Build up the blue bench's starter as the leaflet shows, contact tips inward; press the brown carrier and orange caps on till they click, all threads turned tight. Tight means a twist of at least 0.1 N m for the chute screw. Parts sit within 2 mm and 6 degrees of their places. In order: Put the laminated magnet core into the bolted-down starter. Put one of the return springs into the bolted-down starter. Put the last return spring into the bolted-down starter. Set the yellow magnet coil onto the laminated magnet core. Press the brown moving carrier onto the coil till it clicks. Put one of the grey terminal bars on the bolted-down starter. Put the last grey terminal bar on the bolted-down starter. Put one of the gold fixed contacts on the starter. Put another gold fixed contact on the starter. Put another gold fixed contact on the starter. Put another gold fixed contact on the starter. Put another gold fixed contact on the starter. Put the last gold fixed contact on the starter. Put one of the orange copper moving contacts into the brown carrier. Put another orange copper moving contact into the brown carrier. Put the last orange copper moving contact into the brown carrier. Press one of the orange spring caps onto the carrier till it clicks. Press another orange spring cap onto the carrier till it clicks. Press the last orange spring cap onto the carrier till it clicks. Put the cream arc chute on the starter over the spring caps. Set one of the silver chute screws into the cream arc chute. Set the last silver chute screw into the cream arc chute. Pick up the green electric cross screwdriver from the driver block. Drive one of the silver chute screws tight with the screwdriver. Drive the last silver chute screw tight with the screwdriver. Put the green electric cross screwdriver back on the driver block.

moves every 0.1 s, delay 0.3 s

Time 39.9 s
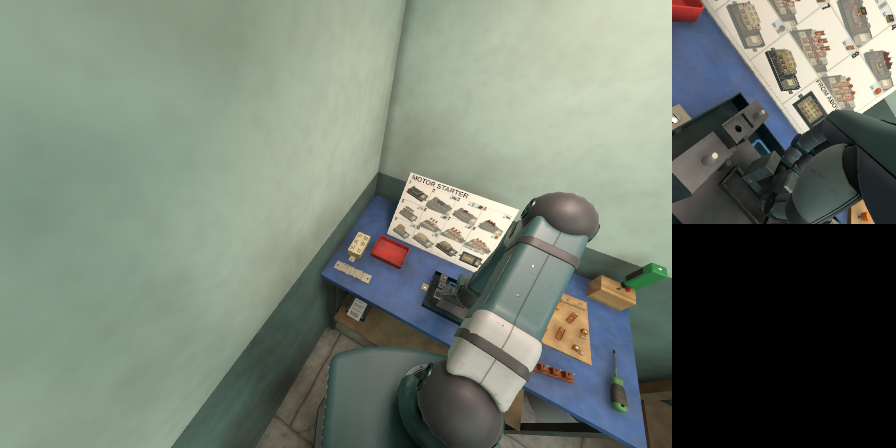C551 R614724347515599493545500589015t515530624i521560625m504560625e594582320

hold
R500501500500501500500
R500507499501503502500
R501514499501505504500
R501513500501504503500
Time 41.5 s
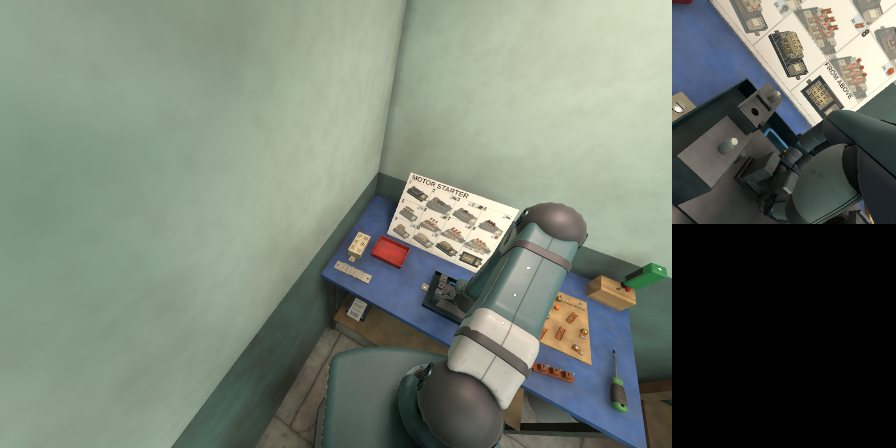C551 R615731347511599494550499587016t515529625i521559625m504560625e597590323

Rt500499500m500504501
Rt500501500
Rt500501500
hold
hold
R500486500
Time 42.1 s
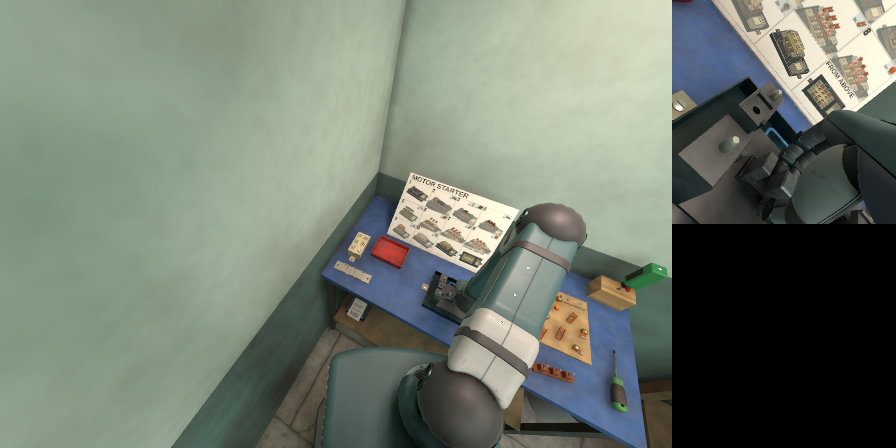C551 R615731347511599494550500587024t515526624i521564625m504565625e597590322

R500473500i500501500m500502500
R500468499
R500471499i500502501
R500482500
hold
hold
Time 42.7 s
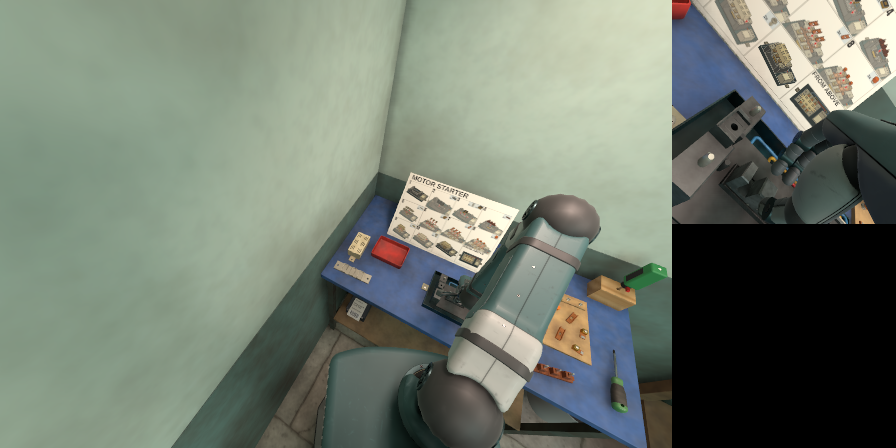C551 R615722347511599494550500587025t515526624i521565625m504566625e595581320

Rt501500501
hold
Rt500496501i499506501m500496498
Rt500485502i498519502m501484486
Rt500472501i496529501m501479470
Rt500469498i495530497m502483459
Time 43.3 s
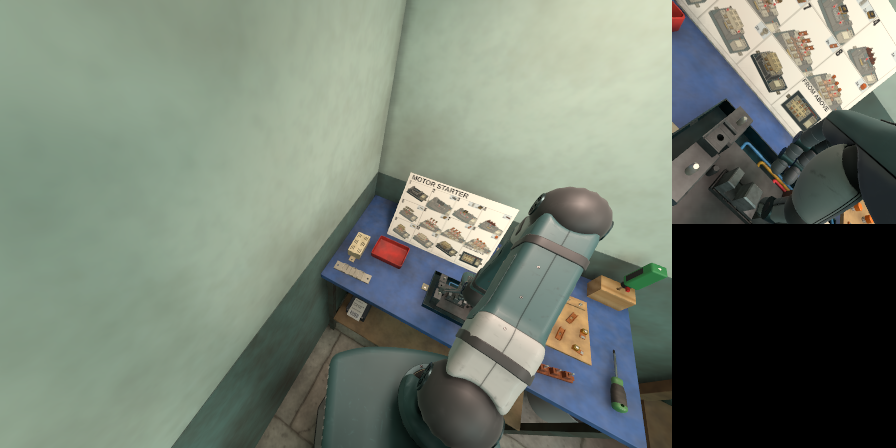C551 R615717347511599494550500587026t515526625i521567626m504567625e594577318

Rt500476496i496520496m501493466
Rm501498483
Rm500499494
Rm500500497
Rt500501500i500499500
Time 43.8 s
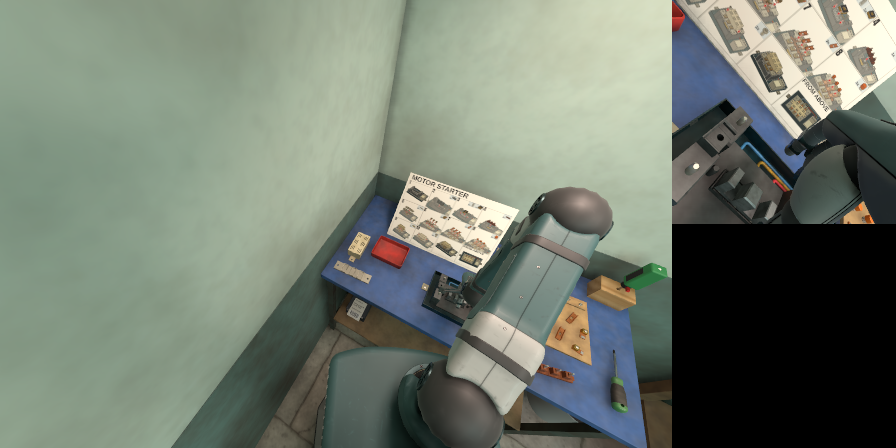C551 R615717347511599494550500587066t515492624i516602625m506544579e594577318

R512494496499503501500t500518502i500488502
R531486489498508502500
R543481484497511503500t500515501i499486501
R546480481497511503500t500511500i500489500
R545480478497511503500t500511500i500491500
R544480475497511503500t500512500i500491500
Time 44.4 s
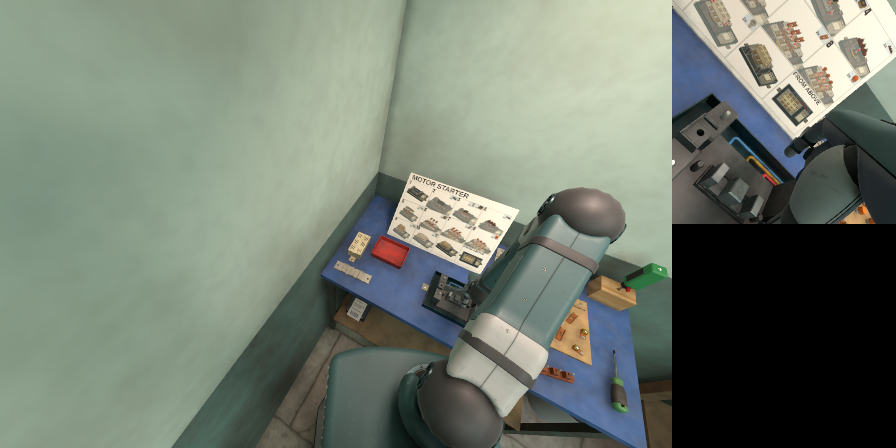C551 R621715345509599492555502584053t515501625i515595626m506544575e596574314

R543480473497511504500t500510500i500490500
R542480471497511504500t500509500i500490500
R541481469498511503500t500508500i500488500
R539482467498510503500t501508498i501489498m500500498
R538481465498510503500t500503499i500494499m500500499
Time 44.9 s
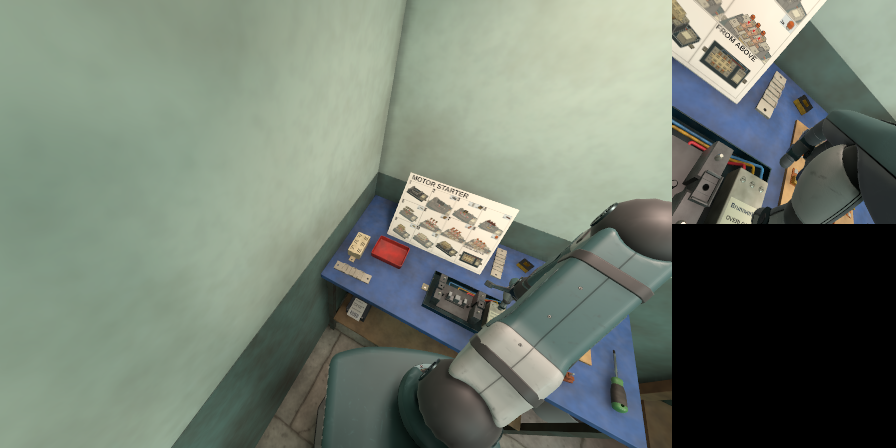C551 R644704333500599486571510570029t515518625i515579626m506544575e602566300

R537481464498510503500t501511497i501488497m500500499
R535482462498510504500t502520494i503479493m500500497
R533482461498510504500t500502500i500497500m500500501
R524487470499508502500t499491503i498510503
R511495485m500500502
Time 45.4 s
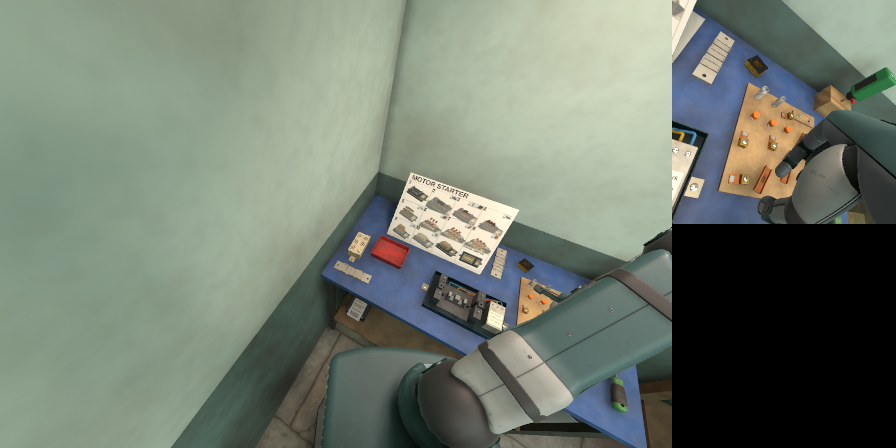C551 R665693316490598483582517554011t515529623i516565624m506544573e606561287

hold
R500500499
hold
Ri500501500
R502502504500499500500
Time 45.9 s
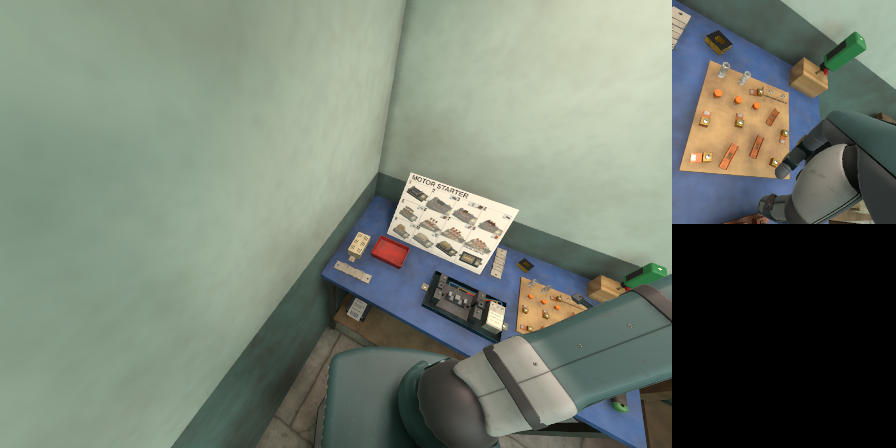C551 R674688304485597483587521544012t515528624i515565625m506544574e608561280

R510511520500495498500
R518520535500492495500
R520523542501490494500
R519523544501490493500
R517522545501490493500
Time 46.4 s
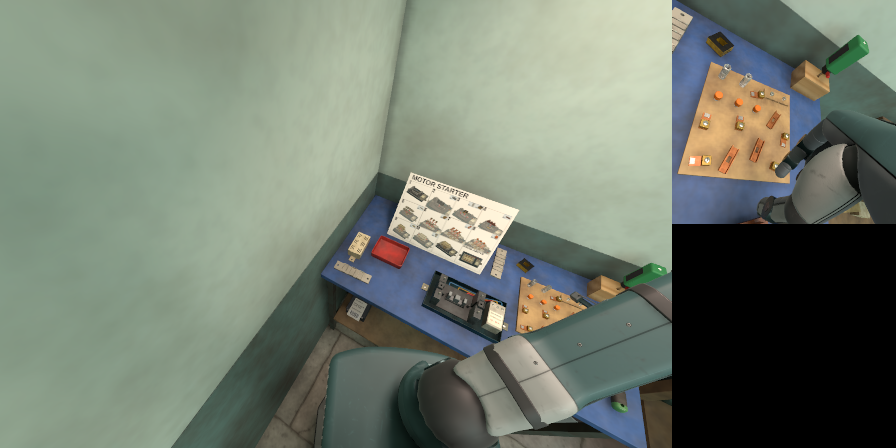C551 R677690307486598483586520547014t515526625i515567625m506544574e610563282

R515522545501490493500
R514522546501491493500
R513522547502491493500
R511522548502491493500
R509522549502491494500
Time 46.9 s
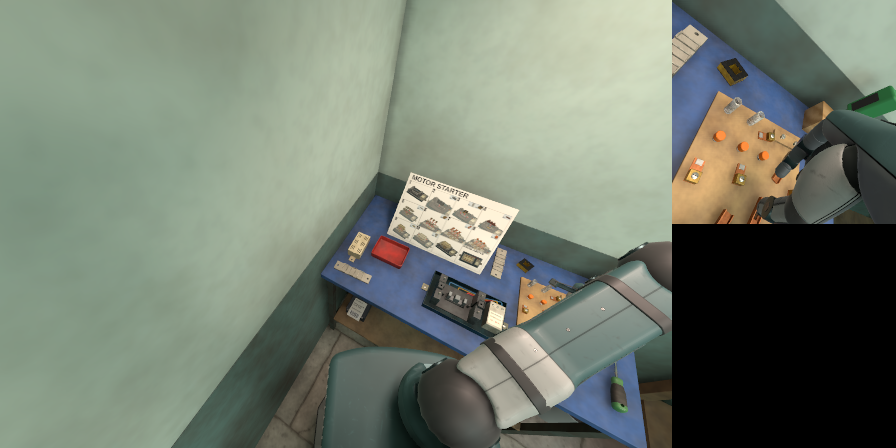C551 R687702330501598482578511562014t515526625i515567625m506544574e615580294

R508521549502491494500
R506519544502492494500
R502511527501495496500
hold
R499500502
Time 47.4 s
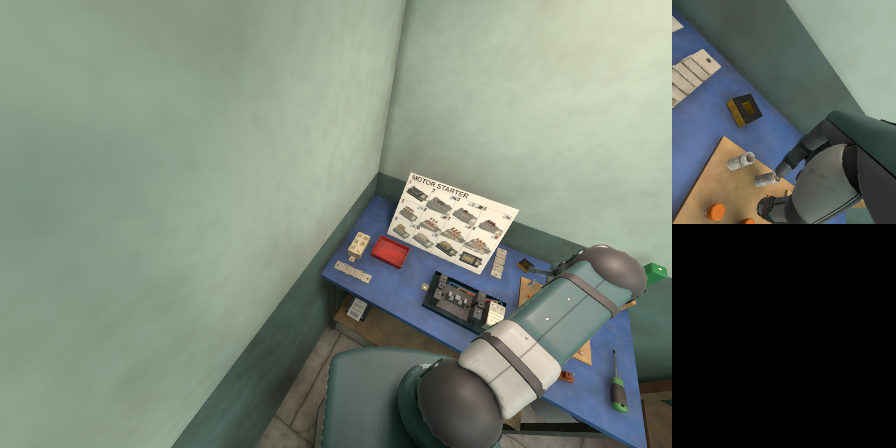C551 R694714355514598485567502574014t515526625i515567625m506544574e616601305

hold
R500502501
R499510501
R499517501501500499500
R500517501
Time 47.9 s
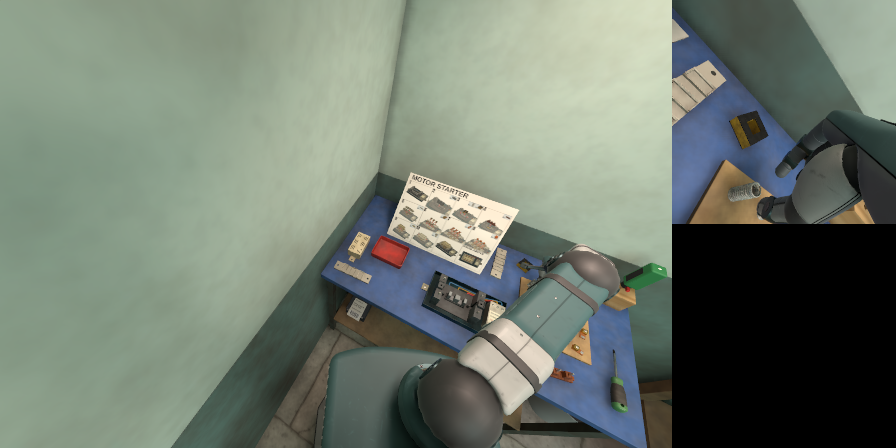C551 R695717362518598487563499577014t515526625i515567625m506544574e616607307

R500514500
R500508500
R500502500
hold
hold
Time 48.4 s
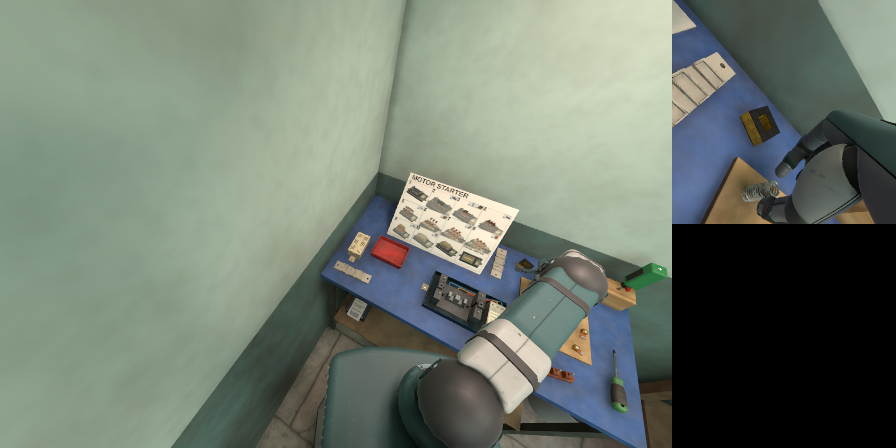C551 R695725363518597487563498577014t515526625i515567625m506544574e616614307

Rt500506500i500495500
hold
Rt500506500i500495500
Rt500506500i500495500
Rt500505500i500495500
Rt500501499i500499499
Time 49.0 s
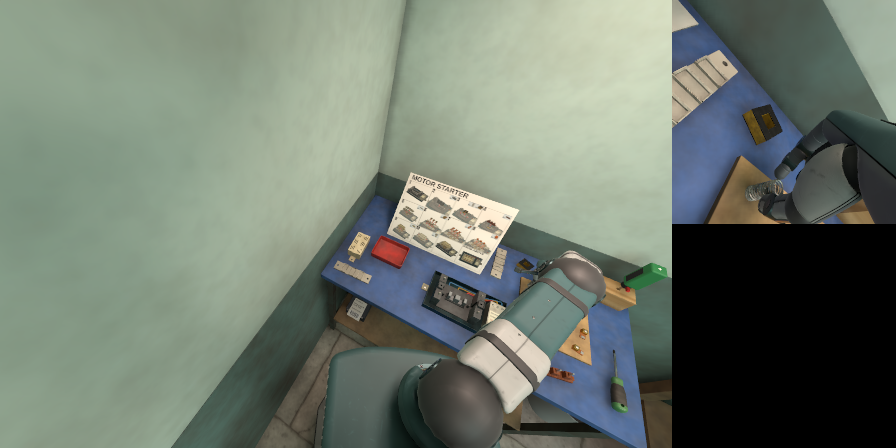C551 R695725363519597487563498577008t515530625i515564625m506544574e616614308

Rt501505498i501495498
Rt501509497i501492497m500500497
Rt501511496i501490497
Rt501511497m500500497
Rm500500497
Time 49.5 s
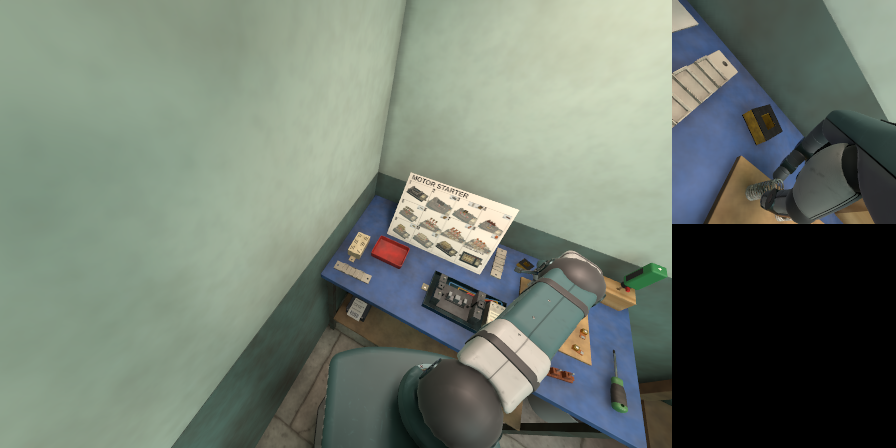C551 R695725363519597487563498577004t515533625i516561625m506544574e616614308

Rt501510497m500500497
Rm500500497
R500498500
R500493500m500500497
R500484500
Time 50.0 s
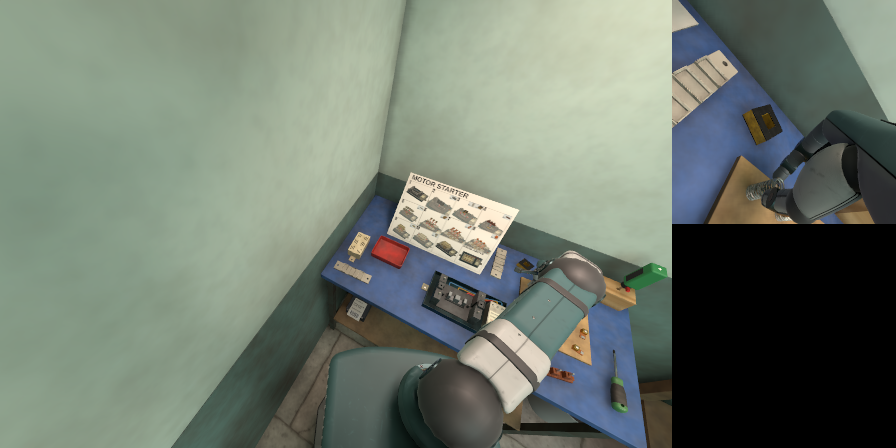C551 R695725363519597487563498577002t515535624i516560625m506544570e616614308

R500469500
R497458500m500500497
R489456498500499500500
R478461496499498501500
R465476494499497501500
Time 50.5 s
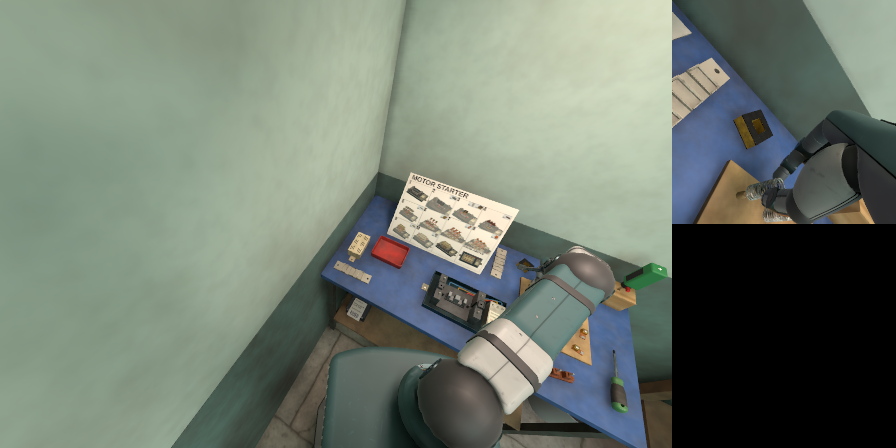C551 R695718363519597488563498577002t515535624i516560625m506544566e615607307

R455490492500497500500
R450498490500497500500
R450500488500496501500
R450501487499496501500
R451501487500496501500
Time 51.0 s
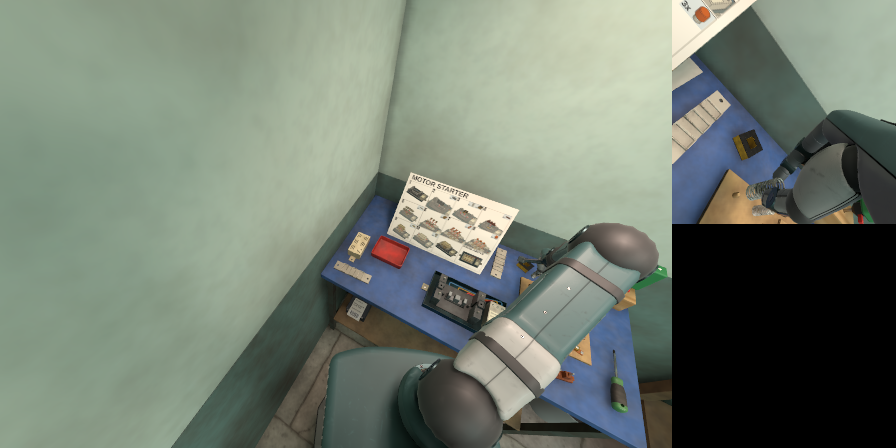C551 R680701360520597488560497580002t515535624i516560625m506544563e609583307

R451501486500496501500
R451500484500496501500
R451500482500496501500
R453503481500496501500
R456510481500496500500
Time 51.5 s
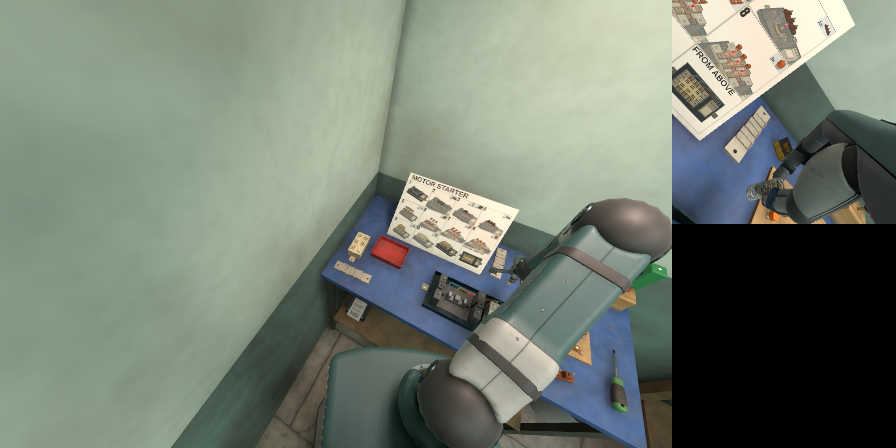C551 R653701353521597490555497584002t515535624i516560625m506544563e601571307

R461519482500497500500
R473532487500498501500
R485539494
R493526498
hold
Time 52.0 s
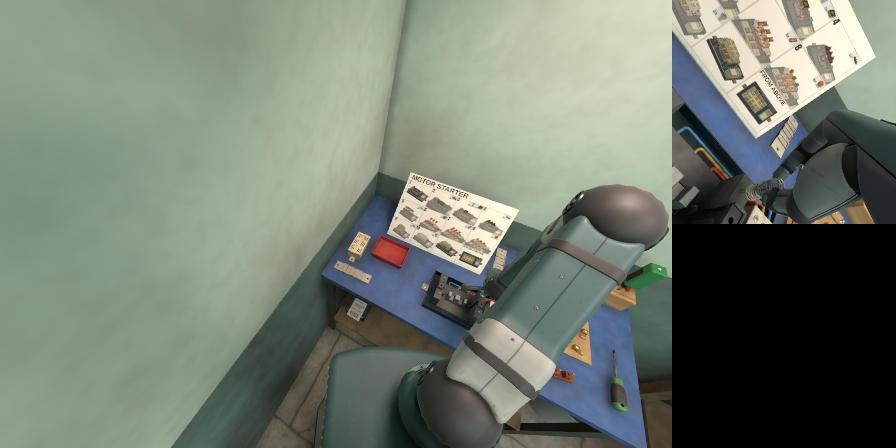C551 R629705343521597492549497587002t515535624i516560625m506544563e596567309

R499500499
hold
R500503500
R501512500
R501519499500501501500
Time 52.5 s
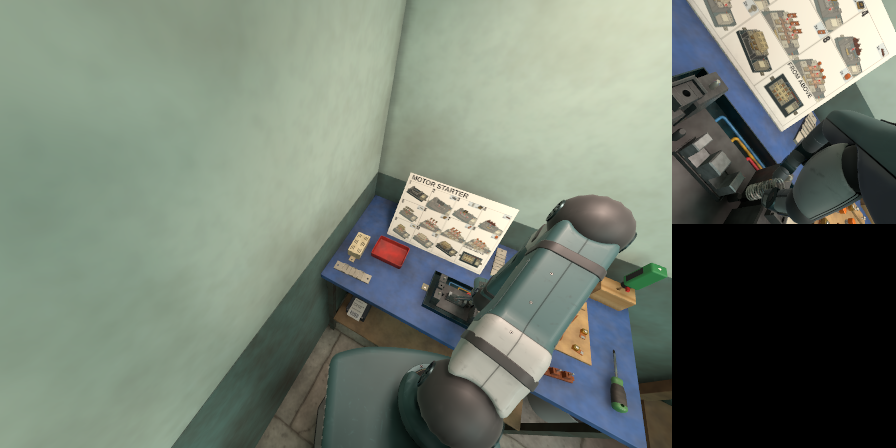C551 R625716341521597492548497588002t515535624i516560625m506544563e599577314

R500516499
R500509499
R500505500
R500505500
R500506500
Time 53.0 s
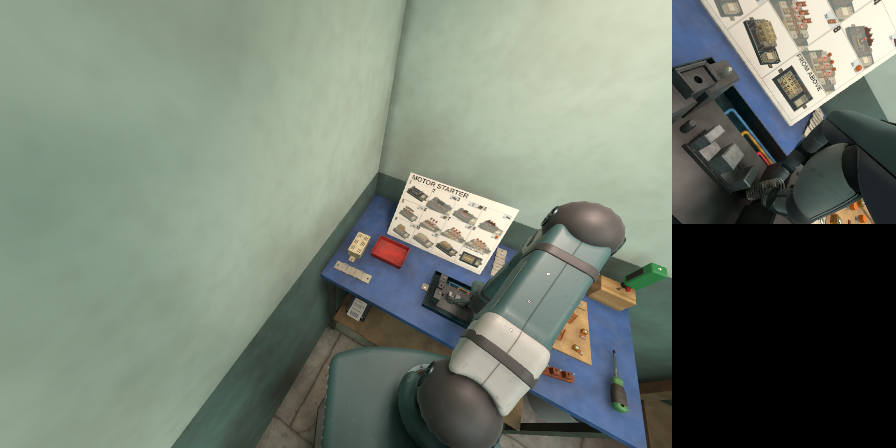C551 R625722340520598491549498587002t515535624i516560625m506544563e601582315

R500505500
R500503500
hold
hold
Rt502509497m500501499
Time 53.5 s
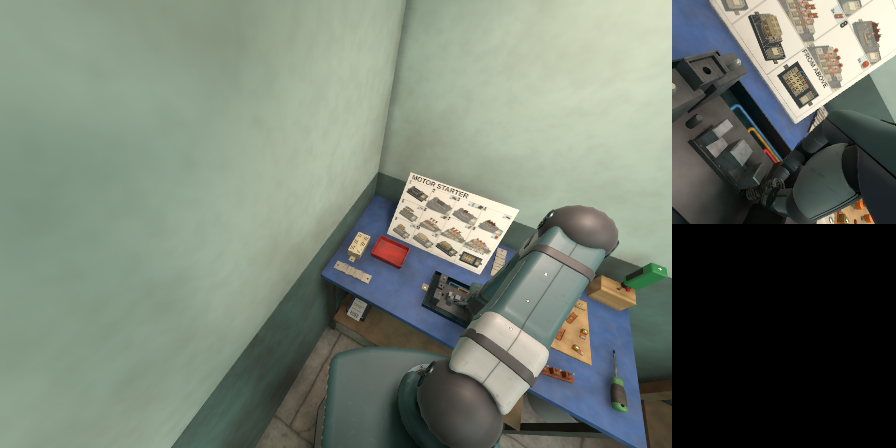C551 R625725340520598491549498587002t515535624i516560625m506544563e602585316

Rt501504499i501496499
Rt500499500i500501500m500499500
Rt500498500i500502500m500499501
Rt500496500i500504500
hold
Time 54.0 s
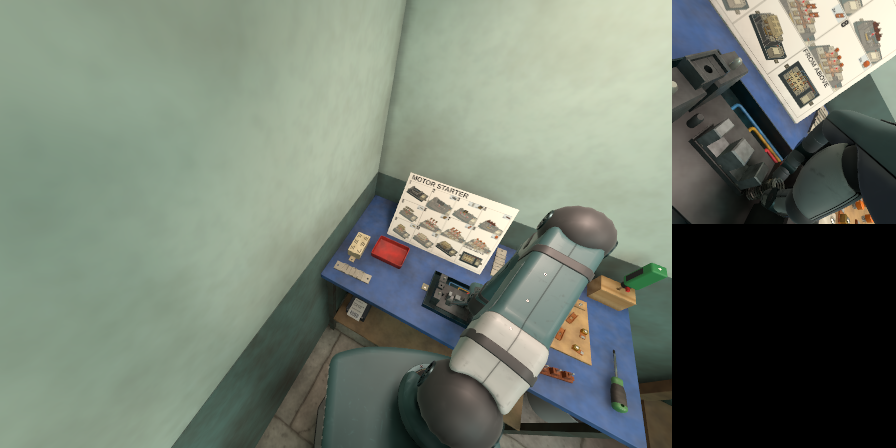C551 R625725341520598491549498587003t515534624i516560625m506545563e602586316

Rt500497500i500501500m500500501
Ri499500500m500499505
Ri499500500m500500504
Rt500499500m500500507
hold
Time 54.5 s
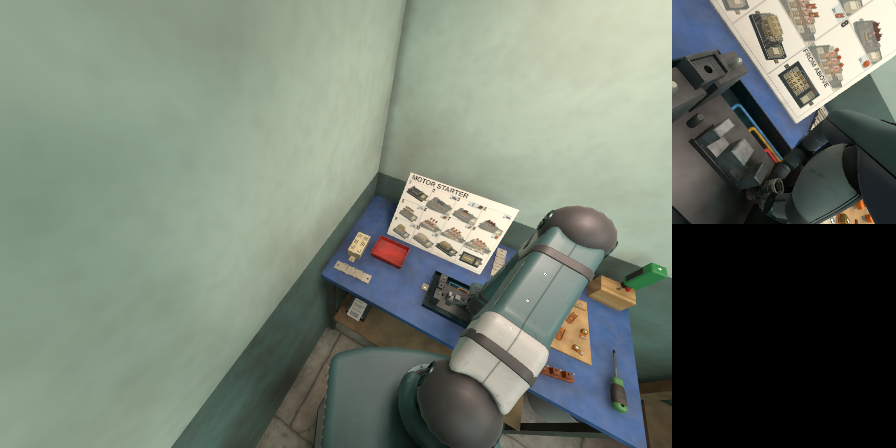C551 R625725340520598491549498587009t515530624i516564625m507544564e602586316

Rm500500505
hold
Rt500499500i500501500m500500502
R500485500t500497500i500503500
R501462500
R513460505501503501500
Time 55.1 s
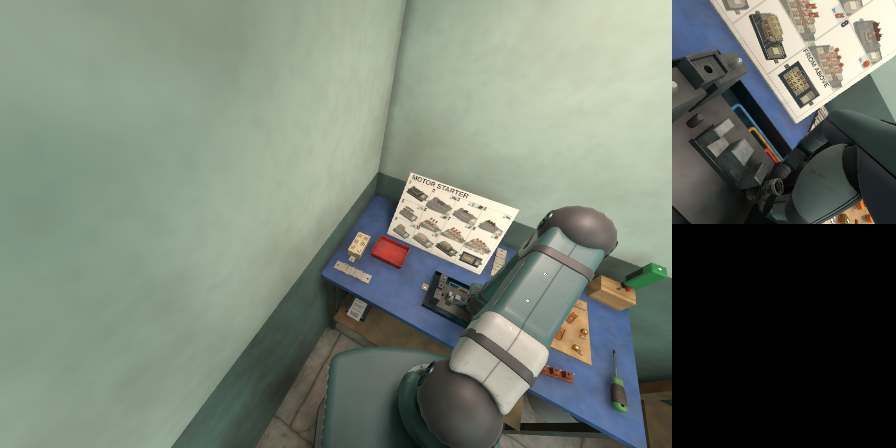C551 R625725340520598491549498587010t515529624i515564625m507543573e602586316

R532476512502507502500
R547492517502509503500
R553501517502509503500
R554504515502510503500
R554503512502510503500
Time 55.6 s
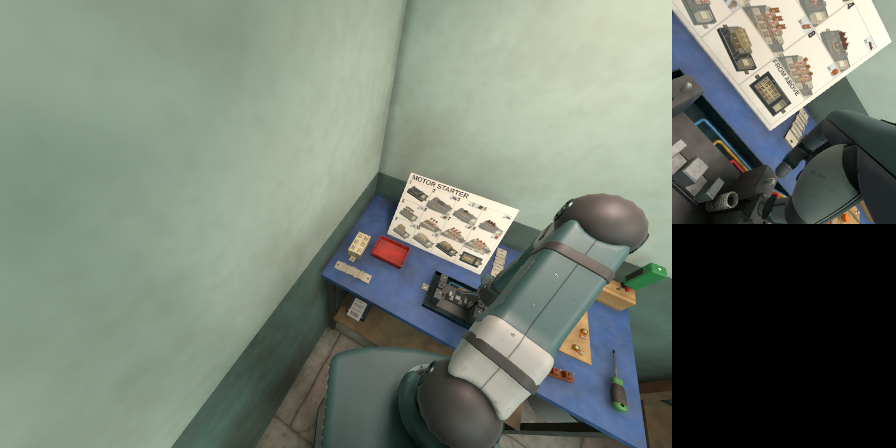C551 R632712343518598492553497585014t515526624i515567625m507543574e600574311

R555504511503510502500
R555504509503510502500
R556504507503509502500
R556504505502509502500
R556504503503509502500
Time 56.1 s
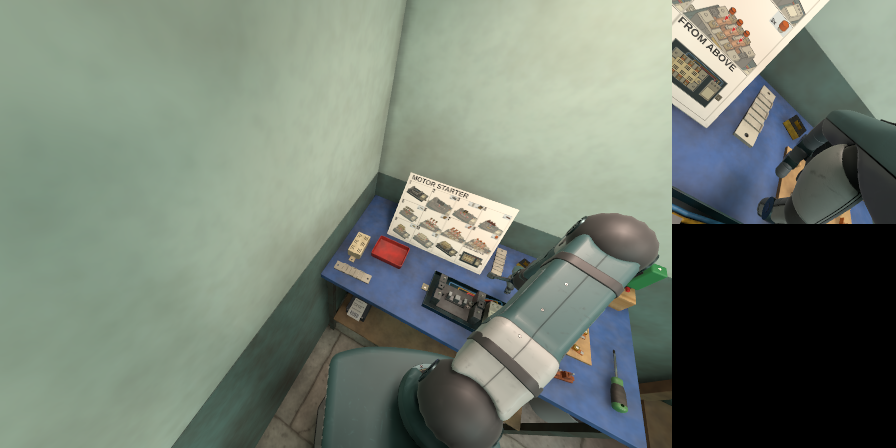C551 R661714351511599493568498573014t515526624i515567625m507543574e608582308

R557504501503509501500
R557505500503509501500
R556505498503509501500
R541503497502507501500
R518501498
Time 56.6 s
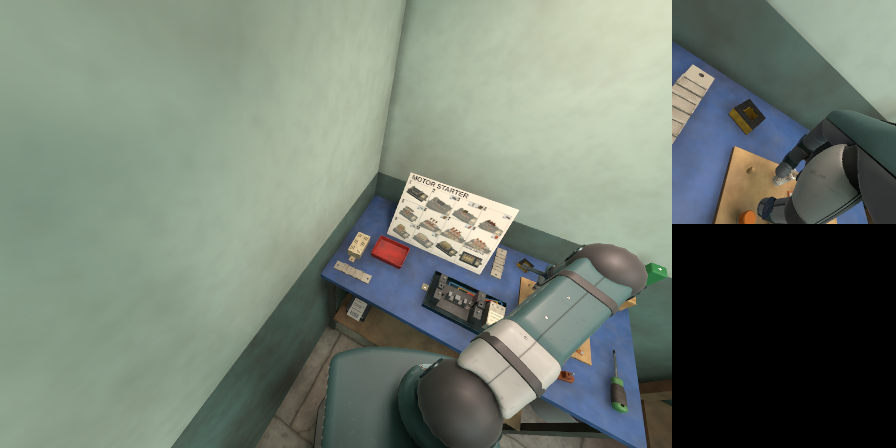C551 R688716354505600496579499561014t515526624i515567625m507543574e616599304

R504500499
hold
hold
R498506503
R495514508501499499500
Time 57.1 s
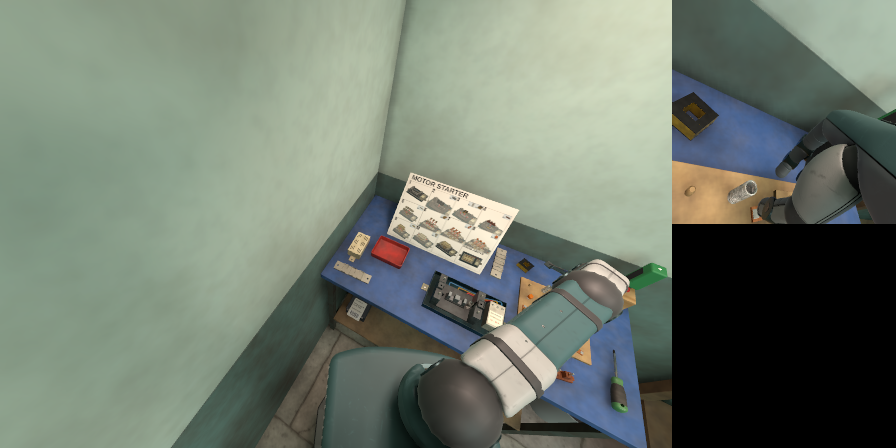C551 R708717354502600498586499552014t515526624i515567625m507543574e620615301

R495518508
R497517503
R499511501
hold
hold
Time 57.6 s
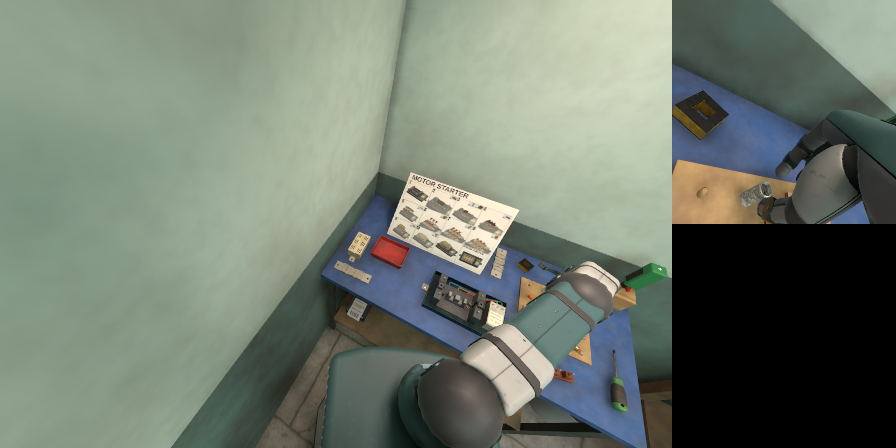C551 R706722356503600499585498552014t515526624i515567625m507543574e619620302

hold
Rt501502500i500499500
Rt500505500i500495500
Rt500505500
Rt500505500i500495500
Rt500504500i500495500
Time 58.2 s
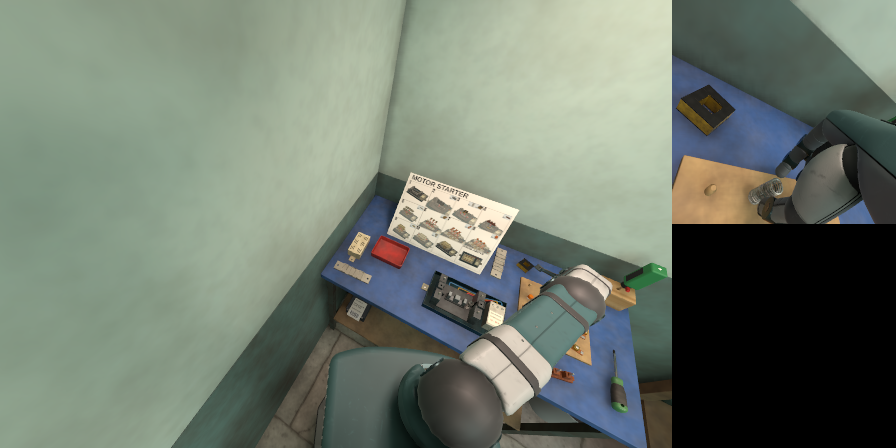C551 R706725356503600499585498553014t515526624i515567625m507543574e619623302

Rt500504500i501495500
Rt500504500i501495500
Rt500502499i500497499
Rt501506498i501493498m500500498
Rt501510496i501490496m500500497
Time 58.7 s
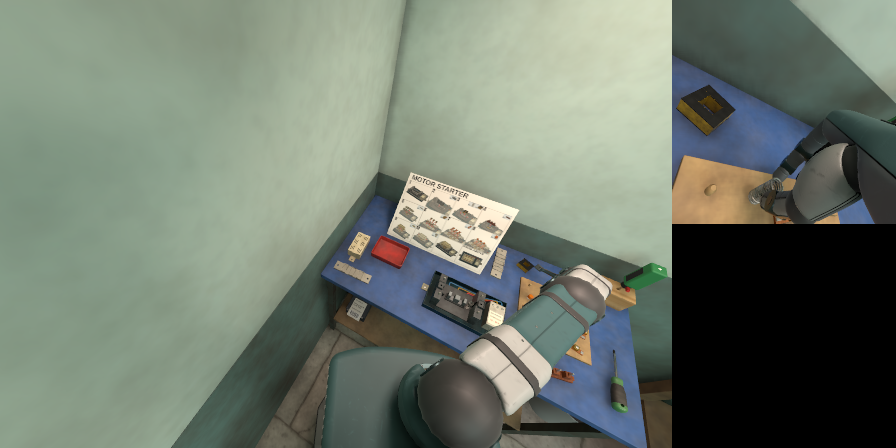C551 R706725356503600499585498553004t515533624i515560626m507543574e619623302

Rm500500497
Rt501511497i502490497m500500497
Rm500500497
Rm500500497
hold
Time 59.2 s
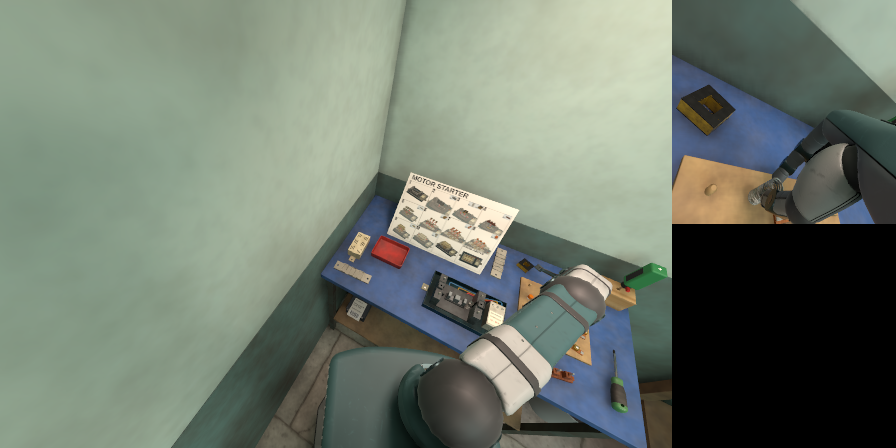C551 R706725356503600499585498553003t515534624i516558625m507543571e619623302

Ri501489496m500500497
R500496500
R500490500
R496478501500499500500m500500497
R490467503
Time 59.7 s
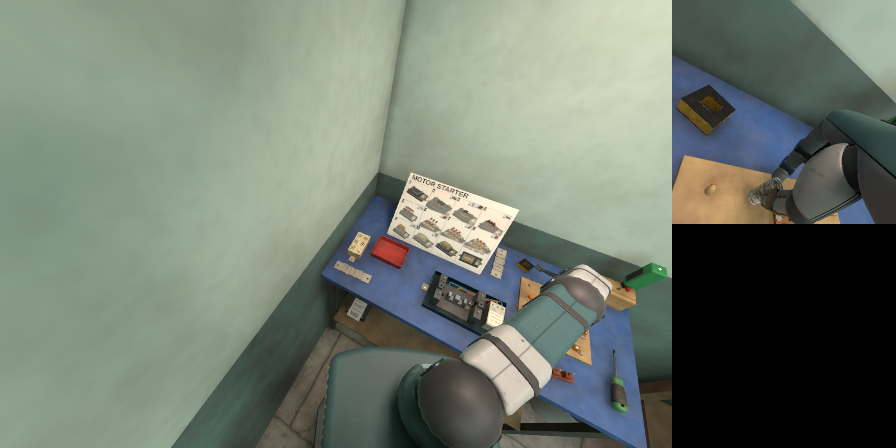C551 R706725356503600499585498553002t515534624i516559626m507544567e619623302

R477471506500497500500
R461486510499495500500m500501499
R452496511499494501500
R449500511500494501500
R449500509500494500500
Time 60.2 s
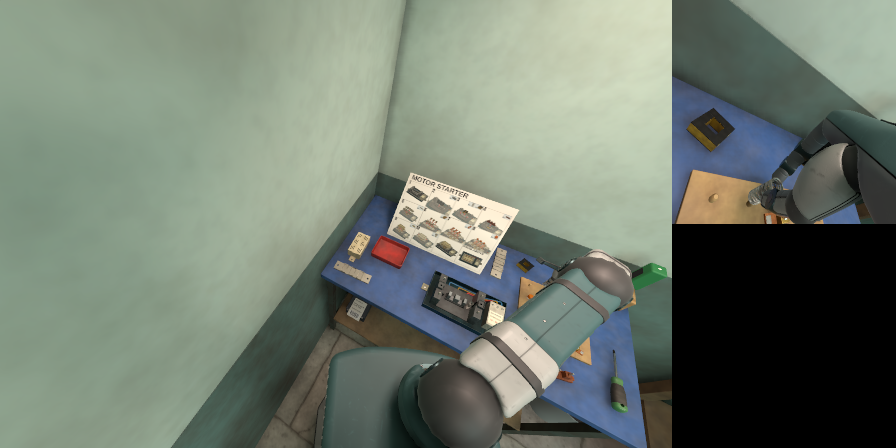C551 R699713358504600499583497555003t515534624i516558625m507544563e618606303

R448500507500494501500
R448500506500494501500
R448501504500494501500
R447501502500494501500
R447500500500494501500
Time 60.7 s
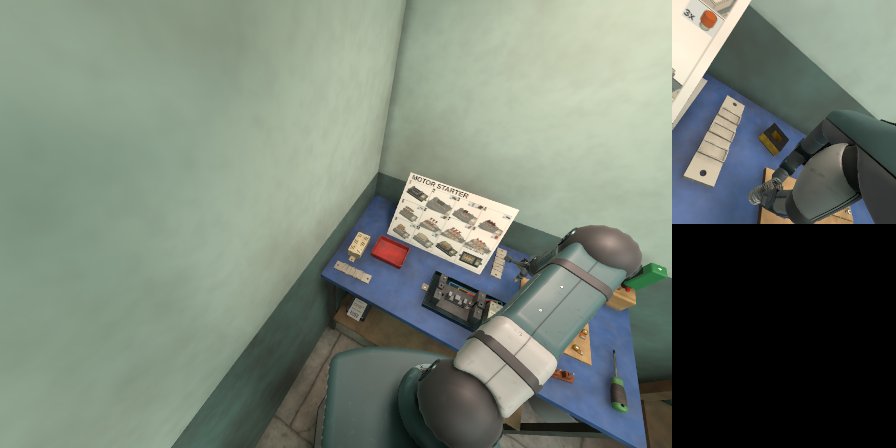C551 R671712363504600500576497564003t515534624i516558625m507545563e610590309

R448500498500493500500
R448500496500493500500
R448500494500493501500
R448500492500493501500
R449501490500493501500
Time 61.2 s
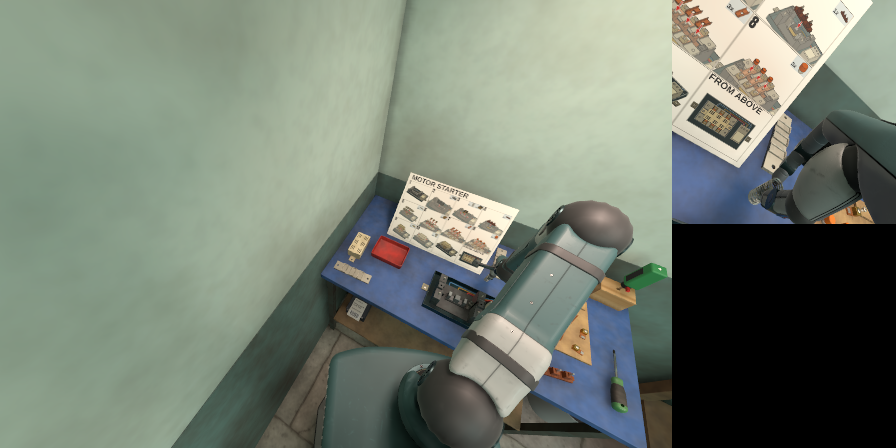C551 R643713362504600501568497573003t515534624i516558625m507545563e601580314

R450501488500493501500
R453504487500494501500
R457510486500494501500
R470511489
R487505496500498500500
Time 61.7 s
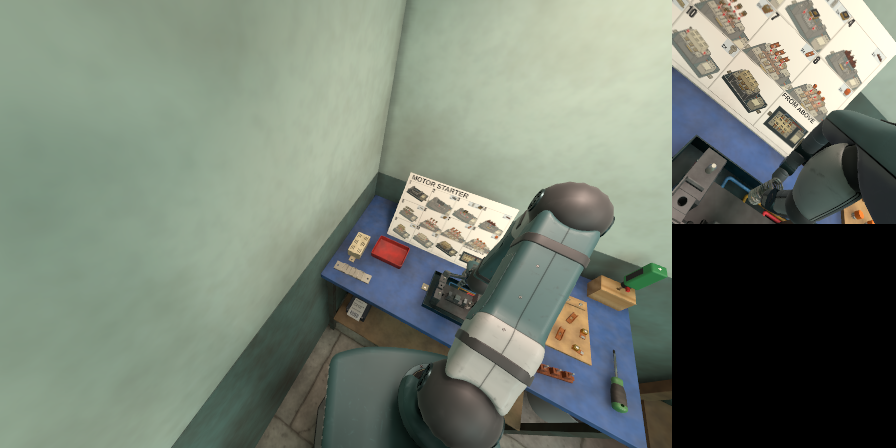C551 R616713356504600501558497581003t515534624i516558625m507545563e592574318

hold
hold
hold
hold
R499512500500501501500
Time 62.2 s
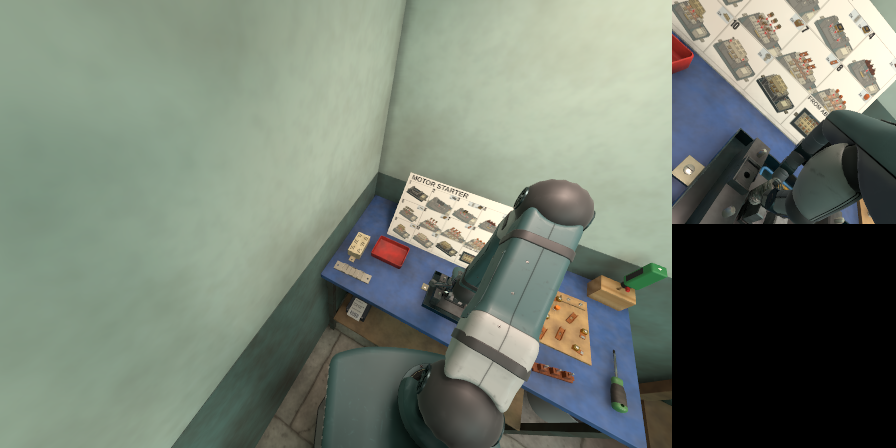C551 R605716352504600501554497584003t515534624i516558625m507545563e589576322

R499521500
R500517501501501500500
R501509501
R500506500
R500505500
R500506500
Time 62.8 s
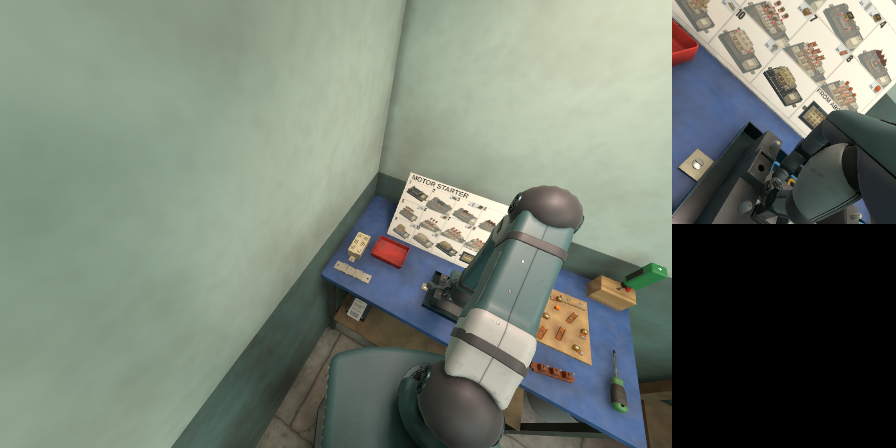C551 R605722352503600502555497583003t515534624i516558625m507545563e590582324

R500505500
R500503500
hold
hold
Rt501508498i501492498
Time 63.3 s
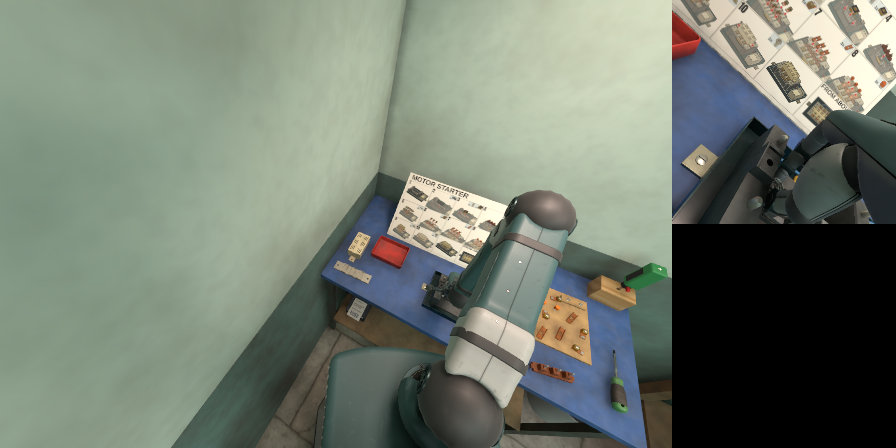C551 R605725353503600502555497583003t515534624i516558625m507545563e591585325

Rt500503499i500497499
Rt500499500i500501500
Rt500497500i500503500
Rt500496500i500504500
hold
Ri499503500m500500502
Rm500497504
